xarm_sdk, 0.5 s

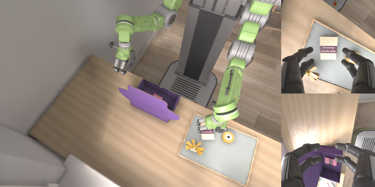R 446 -272 170, 31 4 -95, -95 0 -31, 33, tips 19 -25 130, 18 25 131, -18 25 131, -18 -25 131. L 502 241 74, -1 0 -100, -48 88 0, 77, tips 18 45 147, 18 -48 147, -18 -47 146, -18 47 146. Base. Camera 878 127 1055, -35 -26 -90, -48 87 -6
right.set_servo_cartesian([446.4, -271.7, 169.5, -162.0, 2.0, -89.4])
right.set_gripper_position(225)
right.move_thumb(18.6, -24.8, 130.3)
right.move_index(18.4, 24.5, 130.8)
right.move_middle(-18.4, 24.6, 130.7)
right.move_ring(-18.4, -25.1, 130.6)
left.set_servo_cartesian([501.7, 240.8, 73.7, -180.0, -0.4, -151.3])
left.set_gripper_position(520)
left.move_thumb(18.4, 45.2, 146.7)
left.move_index(18.4, -47.9, 146.7)
left.move_middle(-18.4, -46.9, 146.3)
left.move_ring(-18.4, 46.9, 146.4)
base.move(0.0, 0.0, 0.0)

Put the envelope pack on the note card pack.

right.set_servo_cartesian([446.7, -271.6, 169.5, -162.0, 2.0, -89.4])
right.set_gripper_position(229)
right.move_thumb(18.6, -25.2, 130.8)
right.move_index(18.4, 24.8, 130.9)
right.move_middle(-18.4, 24.9, 130.8)
right.move_ring(-18.4, -25.0, 130.9)
left.set_servo_cartesian([500.2, 241.0, 26.1, -180.0, -0.3, -150.9])
left.set_gripper_position(441)
left.move_thumb(18.4, 41.7, 146.7)
left.move_index(18.4, -38.8, 146.7)
left.move_middle(-18.4, -37.4, 146.3)
left.move_ring(-18.4, 37.7, 146.3)
base.move(0.0, 0.1, 0.0)
